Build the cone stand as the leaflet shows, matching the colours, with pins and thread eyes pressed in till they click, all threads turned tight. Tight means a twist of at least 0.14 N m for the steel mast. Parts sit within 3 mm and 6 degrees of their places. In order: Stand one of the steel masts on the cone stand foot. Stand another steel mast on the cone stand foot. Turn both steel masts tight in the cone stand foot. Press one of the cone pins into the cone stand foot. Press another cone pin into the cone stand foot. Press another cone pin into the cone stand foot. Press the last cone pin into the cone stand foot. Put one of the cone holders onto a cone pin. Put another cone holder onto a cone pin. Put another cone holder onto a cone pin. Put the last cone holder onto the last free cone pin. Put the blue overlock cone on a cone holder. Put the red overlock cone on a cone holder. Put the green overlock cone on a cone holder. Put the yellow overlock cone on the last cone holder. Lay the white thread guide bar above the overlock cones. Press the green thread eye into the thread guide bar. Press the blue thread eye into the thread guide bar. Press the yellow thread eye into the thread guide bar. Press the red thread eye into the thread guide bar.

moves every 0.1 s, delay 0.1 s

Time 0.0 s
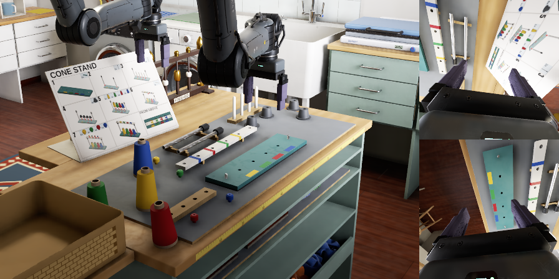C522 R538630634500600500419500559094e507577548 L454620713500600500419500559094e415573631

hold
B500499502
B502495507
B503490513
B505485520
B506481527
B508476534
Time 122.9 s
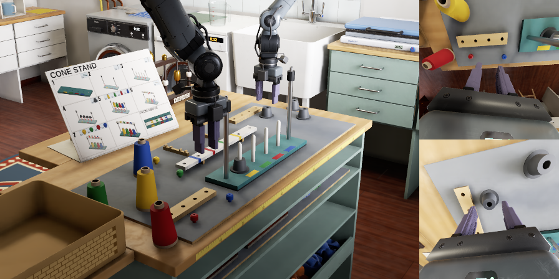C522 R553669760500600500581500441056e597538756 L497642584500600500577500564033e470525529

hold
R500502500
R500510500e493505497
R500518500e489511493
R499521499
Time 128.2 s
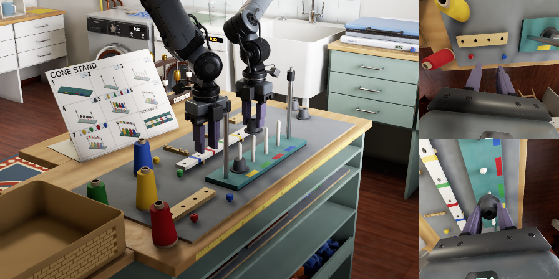C522 R532650649500600500581500441035e551555716 L497642584500600500577500564033e470525529

R501511501500500501500
R501514500
R501516499
R500522500
R500529500
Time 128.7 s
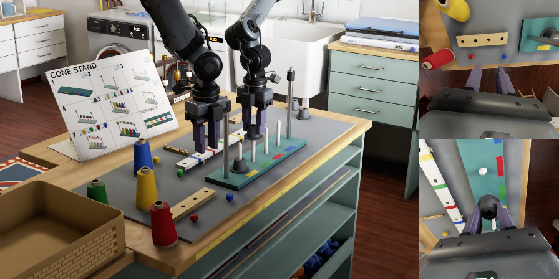C522 R532657649499600500581501441035e553559714 L497642584500600500577500564033e470525529

R500532500e504510491
R500531500e503509490
R500526500
R500519500500500500516
R500509500
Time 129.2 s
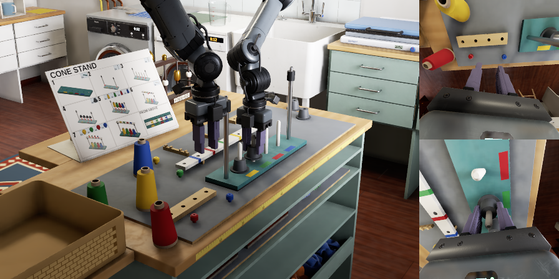C522 R532674649500600500581500441035e555564709 L497642584500600500577500564033e470525529

hold
hold
R500500500
hold
hold
R500500500
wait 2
R500487500
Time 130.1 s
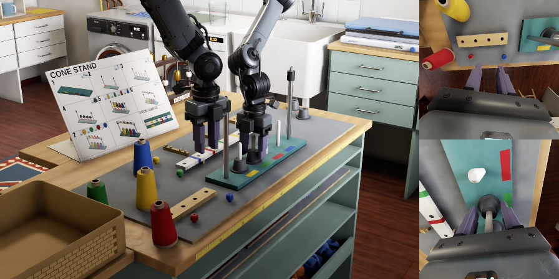C522 R532675649500600500581500441051e555564709 L497642584500600500577500564033e470525529

R500473501
R499461507e495483519
R500456514500500500505e496479525
R499464528e503478532
R499478542e510479537
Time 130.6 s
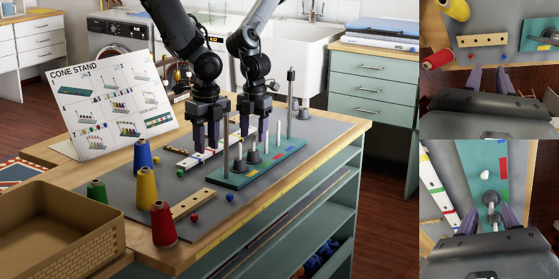C522 R532657654499600500581501441051e554555721 L497642584500600500577500564033e470525529

R498492551e517482537
R498502552e521485534
R502507552e524486532
R506508552e526487530
R512508551e529488528
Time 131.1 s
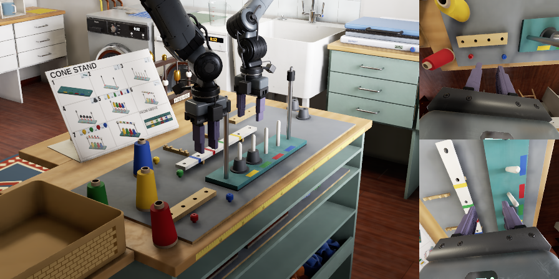C522 R533655684499600500581500441056e566547739 L497642584500600500577500564033e470525529

R518508549e533489527
R525508545e535489525
R531508542e536489522
R533508541e538489520
R534508541e538490517
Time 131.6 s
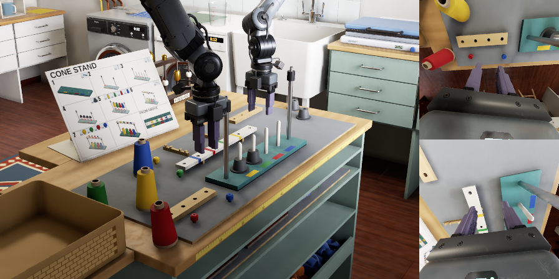C522 R545659707499600500581500441056e586541752 L497642584500600500577500564033e470525529

R534508540e537490514
R534508540e536489512
R534508540e540493508
R534508540e542495505
R534508540
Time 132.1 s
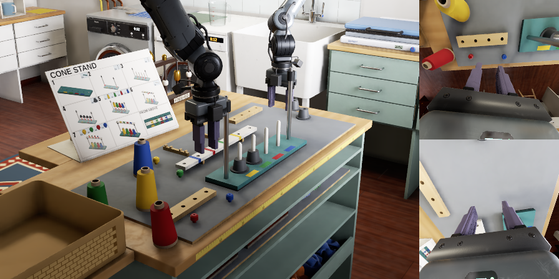C522 R566664731499600500581500441056e607536757 L497642584500600500577500564033e470525529

R533508540
R533508540
R533507538e528497499
R527506531
R520504523
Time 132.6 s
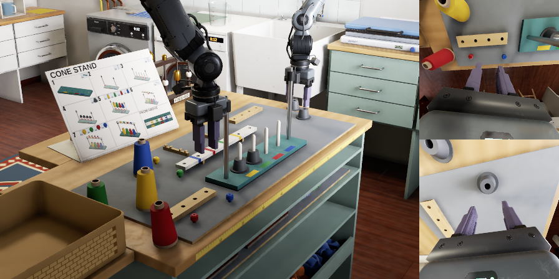C522 R584668752500600500581500441056e622533757 L498642584500600500577500564033e470525529

R509502512
hold
R499500500
hold
hold
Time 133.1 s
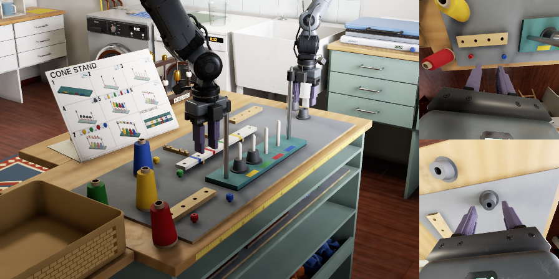C522 R586669755499600500581500441056e623533757 L497642584500600500577500564033e470525529

R500500500
R500505500
R500515500
R499521499
R500521499
R500515500
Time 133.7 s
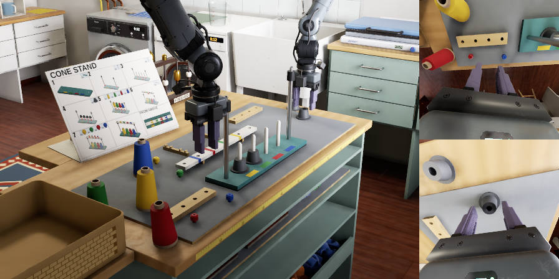C522 R586677755499600500581500441056e619539756 L497642584500600500577500564033e470525529

R500507500
hold
hold
R500500500500500499476
hold
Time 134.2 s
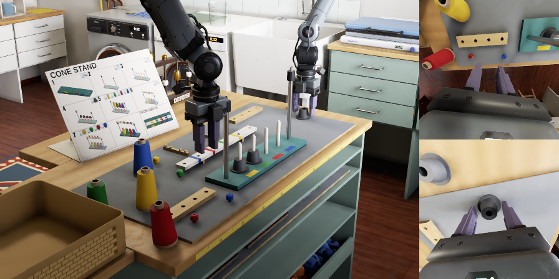C522 R586678755500600500581500441056e618540755 L497642584500600500577500564033e470525529

hold
hold
hold
hold
hold
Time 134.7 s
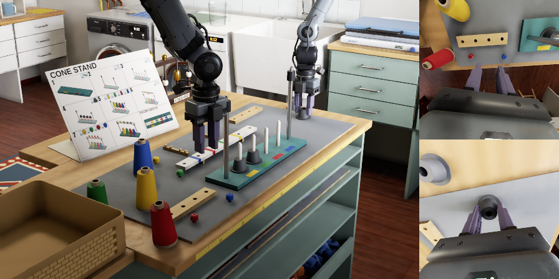C522 R586678755500600500581500441036e618540755 L497642584500600500577500564033e470525529

hold
R500500500500500500495
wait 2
R499487499
R497474497
R491466490
R483464480e508481505
R475470472e496488504
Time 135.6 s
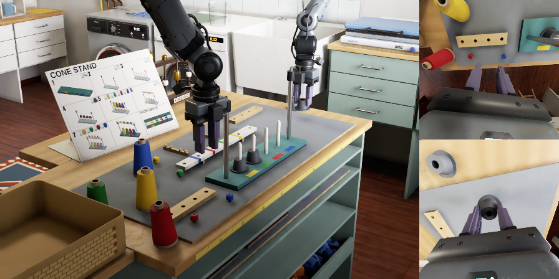C522 R582665750500600500581500441036e623532757 L497642584500600500577500564033e470525529

R470479467e485497503
R467485463e478503502
R467487461e474507500
R467488461e471508499
R467489462e468510497
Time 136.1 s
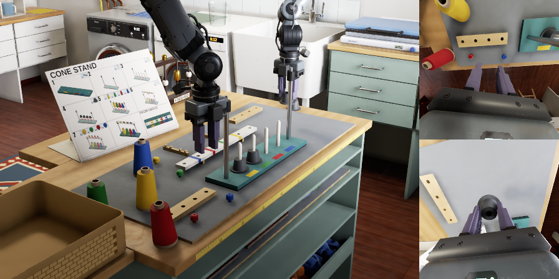C522 R565655730500600500581500441036e611533758 L497642584500600500577500564033e470525529

R467489462e466509496
R467488462e462509493
R468488462e461509491
R469488461e461509489
R474489458e461509486
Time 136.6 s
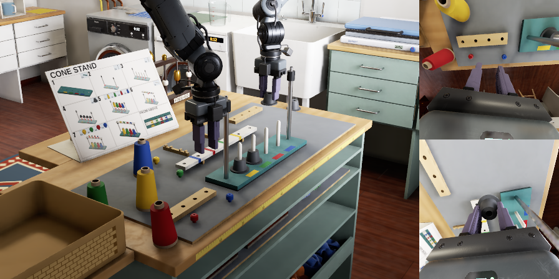C522 R547649709500600500581500441036e591539754 L497642584500600500577500564033e470525529

R479488455e463509484
R487488453e466510482
R494489451e468511480
R500490450e470513478
R505493450e472515475
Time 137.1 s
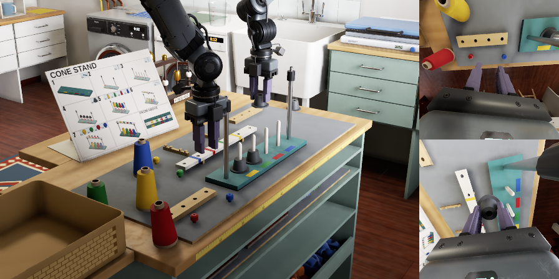C522 R540643683500600500581500441036e572545744 L497642584500600500577500564033e470525529

R507501452e474518472
R507510456e478519470
R505518471
R502521488
R501514498
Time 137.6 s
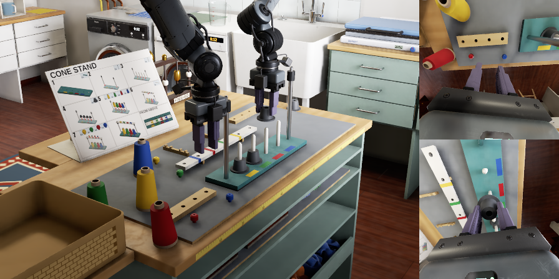C522 R543649664500600500581500441036e563554731 L497642584500600500577500564033e470525529

R500505500
hold
hold
hold
hold
R500505500
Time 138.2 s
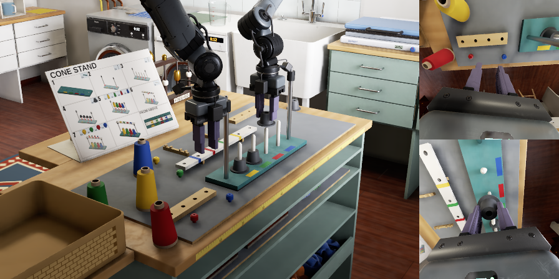C522 R543650664500600500581500441036e563554731 L497642584500600500577500564033e470525529

R501510500
R502514500500500501500
R501516500
R501522500
R500529500
